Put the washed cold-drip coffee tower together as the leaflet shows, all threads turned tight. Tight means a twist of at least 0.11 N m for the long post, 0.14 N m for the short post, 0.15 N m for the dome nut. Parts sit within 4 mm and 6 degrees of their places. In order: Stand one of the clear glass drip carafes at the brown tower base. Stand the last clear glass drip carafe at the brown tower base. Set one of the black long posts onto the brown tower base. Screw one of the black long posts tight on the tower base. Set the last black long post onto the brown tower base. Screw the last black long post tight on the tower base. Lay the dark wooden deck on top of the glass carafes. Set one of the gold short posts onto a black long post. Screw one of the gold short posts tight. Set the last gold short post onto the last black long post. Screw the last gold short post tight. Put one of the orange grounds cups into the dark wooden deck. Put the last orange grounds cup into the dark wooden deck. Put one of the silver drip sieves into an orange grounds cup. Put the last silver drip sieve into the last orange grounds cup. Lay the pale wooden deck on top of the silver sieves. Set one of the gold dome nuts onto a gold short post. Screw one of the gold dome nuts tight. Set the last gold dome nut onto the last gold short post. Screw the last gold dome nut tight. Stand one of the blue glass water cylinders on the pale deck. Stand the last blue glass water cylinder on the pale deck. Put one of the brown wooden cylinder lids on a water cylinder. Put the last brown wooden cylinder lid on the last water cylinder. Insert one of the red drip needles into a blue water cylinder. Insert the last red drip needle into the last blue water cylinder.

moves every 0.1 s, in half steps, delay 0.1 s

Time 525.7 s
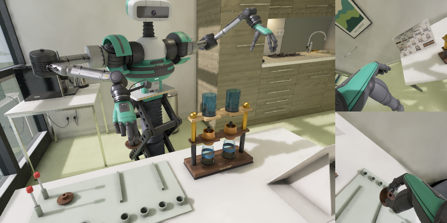C523 R466583396500600500529500404016t514532624i524562625m506564625r490543556l478542551e375520441 L629526526500600500438500578096t515512623i521394624m504394625r487393622l472396602e572516606

R587446520500494500500m500495499
R587446522500492500500
R588446525500492500500e581518449
R587446527500492500500
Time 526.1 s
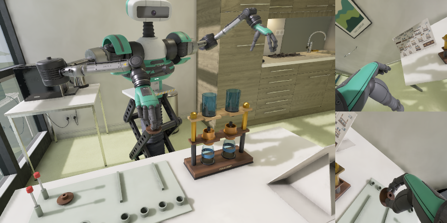C523 R486571401500600500534500406016t514532624i523562625m506564626r490543556l478542551e389527429 L629526526500600500438500578096t515512623i521394624m504394625r487393622l472396602e572516606

R587446527500492500500
R586446529500492500500
R585444530500492500500
R583446534501492498500e593488479
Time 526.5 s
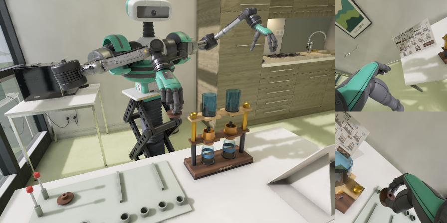C523 R505559407499600500540501408016t514532624i523562625m506564626r490543556l478542551e408529420 L629526526500600500438500578096t515512623i521394624m504394625r487393622l472396602e572516606

R583446536499492497500e594480486
R583446536498494499500e596478491
R583446536500494500500
R582446538500492500500
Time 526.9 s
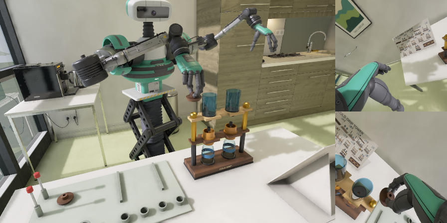C523 R523547414500600500545500411016t514532624i523562625m506564626r490543556l478542551e430525416 L629526526500600500438500578096t515512623i521394624m504394625r487393622l472396602e572516606

R581444539501492498500
R581444539499492497500
R581446539498492499500
R583448540500492500500t501509497m500494497e583460534
